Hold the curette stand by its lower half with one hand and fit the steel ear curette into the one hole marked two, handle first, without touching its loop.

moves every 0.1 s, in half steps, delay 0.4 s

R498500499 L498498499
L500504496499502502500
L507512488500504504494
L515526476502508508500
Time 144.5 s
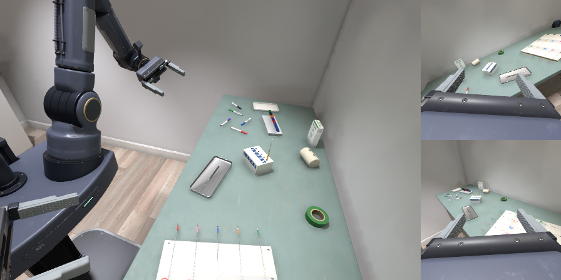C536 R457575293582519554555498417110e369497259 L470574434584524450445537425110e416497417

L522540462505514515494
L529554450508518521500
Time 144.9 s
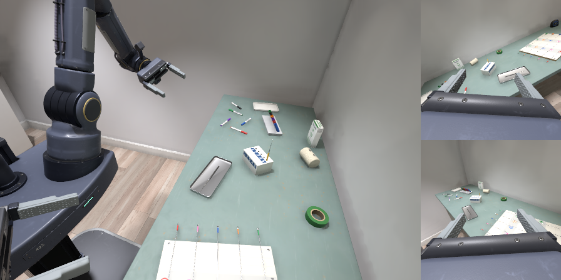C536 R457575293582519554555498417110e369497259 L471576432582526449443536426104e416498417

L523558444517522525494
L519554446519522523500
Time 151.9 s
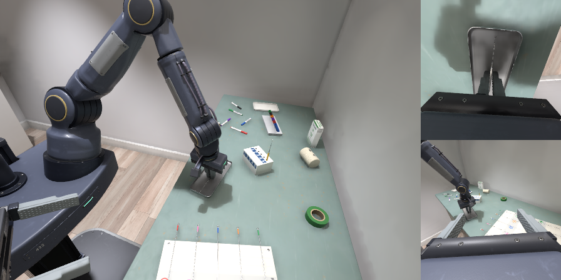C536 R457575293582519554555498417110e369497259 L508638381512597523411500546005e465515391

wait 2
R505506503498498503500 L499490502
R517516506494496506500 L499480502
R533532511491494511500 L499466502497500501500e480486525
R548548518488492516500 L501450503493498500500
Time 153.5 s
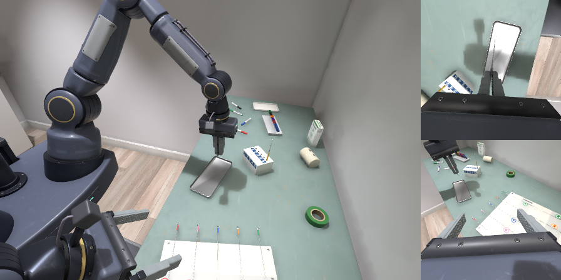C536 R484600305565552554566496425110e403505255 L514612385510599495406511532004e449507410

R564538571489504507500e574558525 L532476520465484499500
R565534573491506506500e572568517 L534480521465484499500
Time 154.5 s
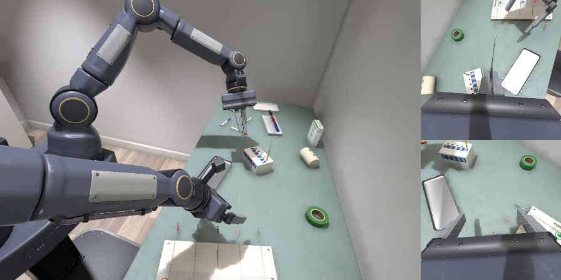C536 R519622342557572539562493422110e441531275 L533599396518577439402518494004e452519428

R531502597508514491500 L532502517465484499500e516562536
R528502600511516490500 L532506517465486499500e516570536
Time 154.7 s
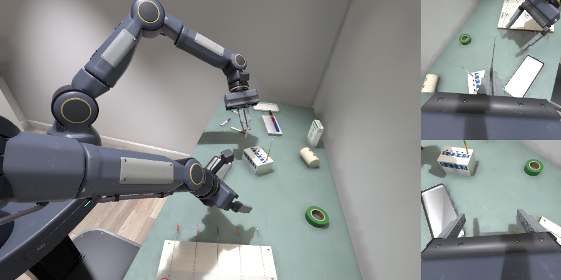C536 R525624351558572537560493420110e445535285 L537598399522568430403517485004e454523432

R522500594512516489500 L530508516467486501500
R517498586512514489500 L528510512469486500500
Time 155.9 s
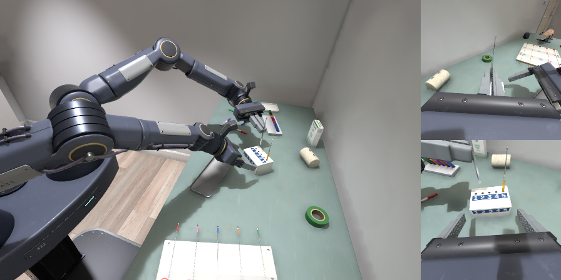C536 R539626396575558532539500408110e444557327 L553604407540526412409500458004e461552444

hold
R495496497 L498496496
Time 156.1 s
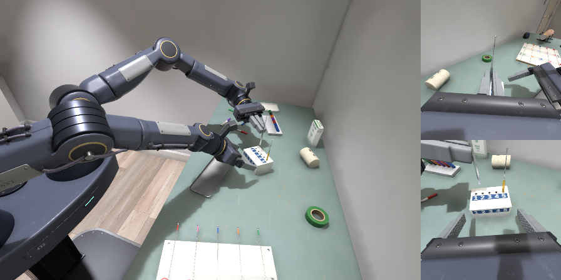C536 R539626396575557532539500408110e444557328 L553604407540526412409500458004e461552445

hold
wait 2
R498506499 L497504498
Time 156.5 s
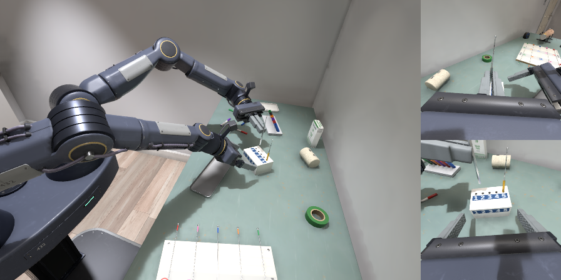C536 R539626396575557532539500408110e444557328 L553604407540526412409500458004e461552444

R500514500 L497512498
R505526503500502500500 L498518499
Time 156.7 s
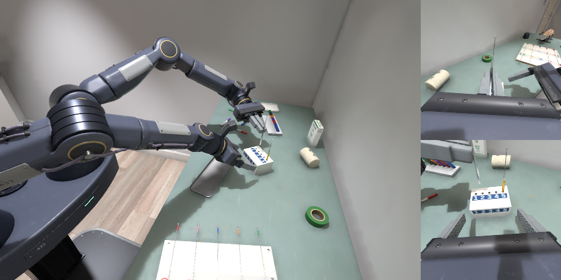C536 R539626396575557532539500408110e444556328 L553604406540526412409500458004e461551444

R510532506 L498520499
R513534506 L497520498
R513526506 L497516498
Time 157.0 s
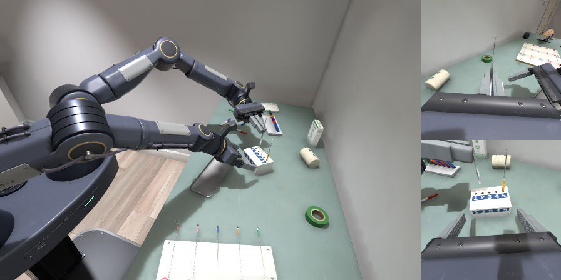C536 R539627396575557532539500408110e444557328 L553604406540526412409500458004e461552444

R511518505 L497508501
R508514503 L497504501
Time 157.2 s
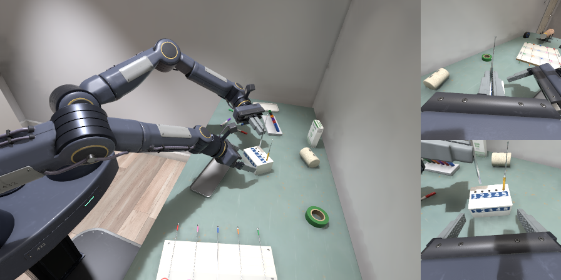C536 R539629396576557531539500408110e445560328 L553606406540526412409500458004e461553445

R504508500
R503502499
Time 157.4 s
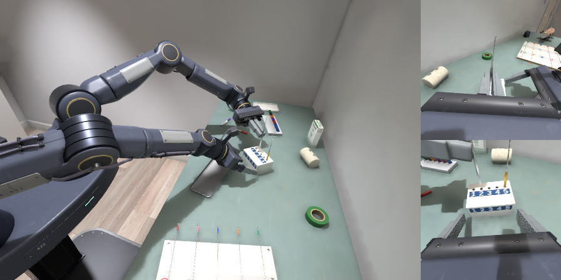C536 R541633397576558531538500408110e445566329 L553609406540526412409500458004e462555445

R498500499
hold
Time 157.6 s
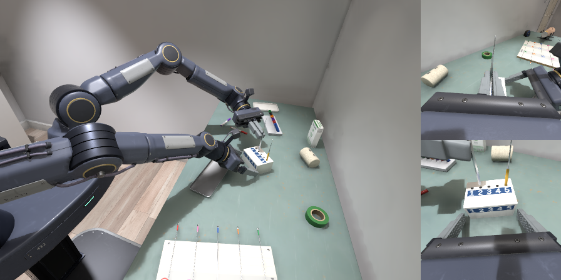C536 R543636398576558531538500408110e445571330 L553610406540526412409500458004e462555445

hold
R497496498500500500481
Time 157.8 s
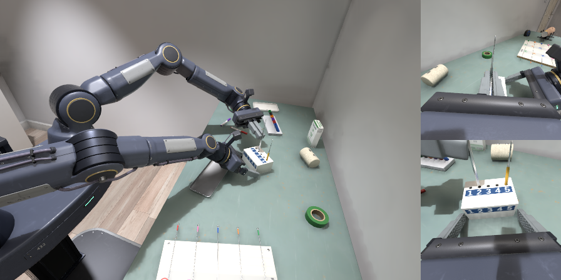C536 R544637398576558531538500408110e445574330 L553611406540526412409500458004e462556445

hold
hold
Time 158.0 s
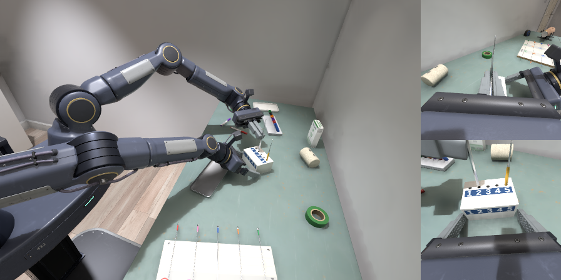C536 R544637398576558531538500408110e445575331 L553611406540526412409500458004e462556445

hold
hold
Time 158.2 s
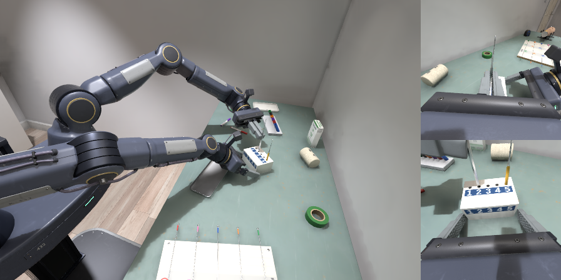C536 R544637398576558531538500408110e445575331 L553611406540526412409500458004e462556445

hold
hold
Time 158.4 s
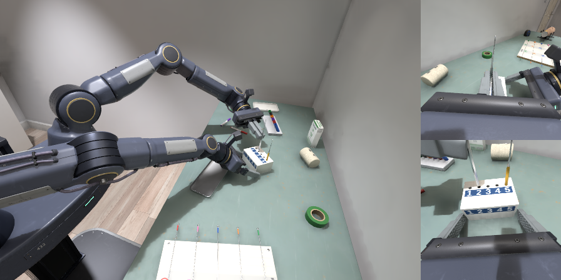C536 R544637398576558531538500408110e445575331 L553611406540526412409500458004e462556445

hold
L497498498
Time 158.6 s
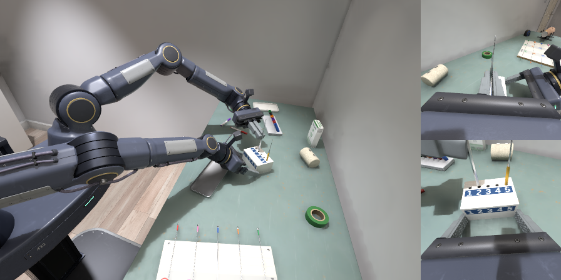C536 R544637398576558531538500408100e445575331 L553611406540526412409500458004e462556445

L497500498497500501500
L498502499
L499504497
L498502496
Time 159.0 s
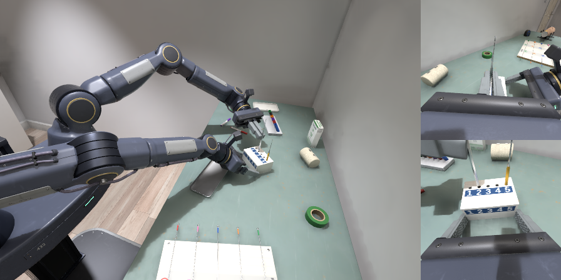C536 R544637398576558531538500408100e445575331 L553611406540526412409500458004e462556445

L497502498
L496502500
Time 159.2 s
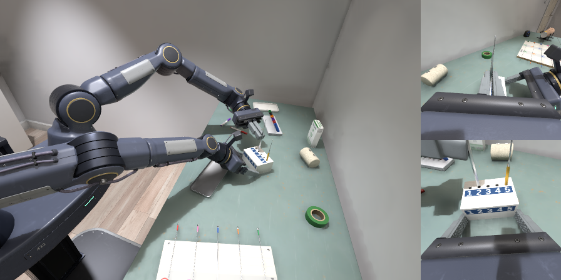C536 R544637398576558531538500408100e445575331 L553611406540525412409499458004e462556445

L498504499
L498506499
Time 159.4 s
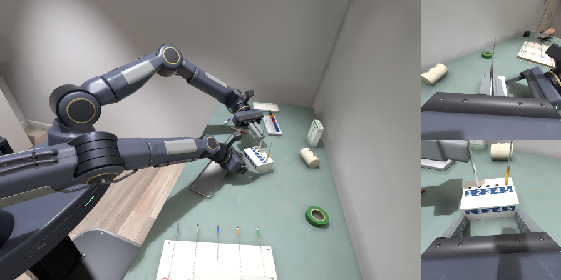C536 R544637398576558531538500408100e445575331 L553612406540525412409499458004e462557445

L498510499
R497498498 L498498499
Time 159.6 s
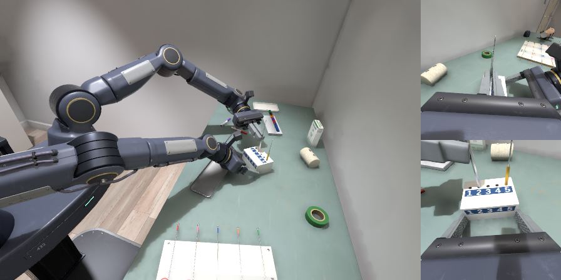C536 R544637398576558531538500408100e445575331 L553612406540525412409499458004e462557445

L497498498
hold
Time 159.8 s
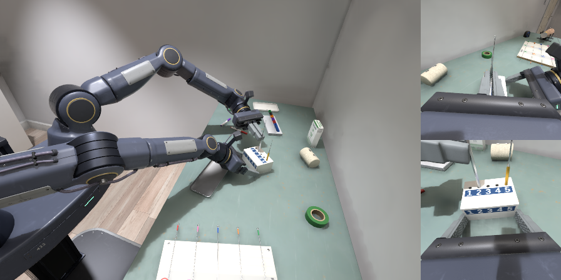C536 R544637398576558531538500408100e445575331 L553612406540524412409499458004e462558445

hold
hold
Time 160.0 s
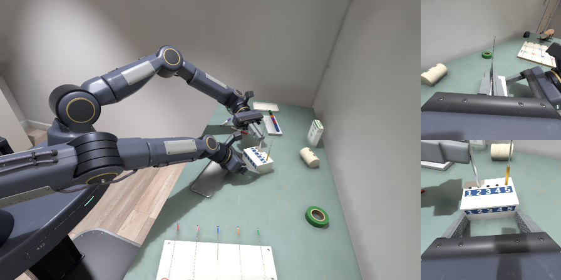C536 R544637398576558531538500408100e445575331 L553612406540524412409499458004e463558445

hold
hold
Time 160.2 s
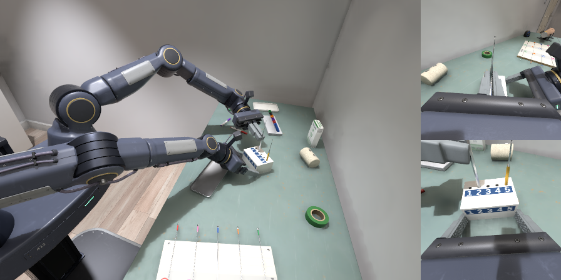C536 R544637398576558531538500408100e445575331 L553612406540525412409499458004e463557445

hold
L497496501
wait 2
L498500499
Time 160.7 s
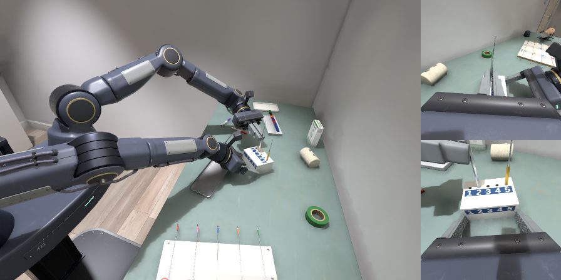C536 R544637398576558531538500408100e445575331 L553612406540525412409500458004e462557445

hold
L497502498
